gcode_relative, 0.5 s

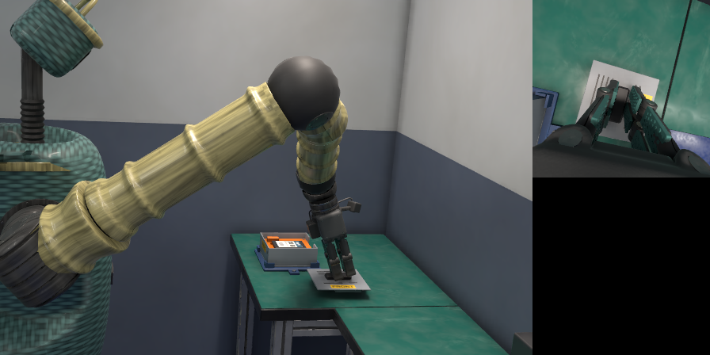R 718 51 852, 34 -3 -94, -9 -100 0, 21. Base. Camera 146 -1425 1430, 24 94 -23, 97 -23 6

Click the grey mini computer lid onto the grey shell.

G91 G1 X-19.7 Y46.8 Z42.5 A1.2 B4.4 C-26.3 S9.9
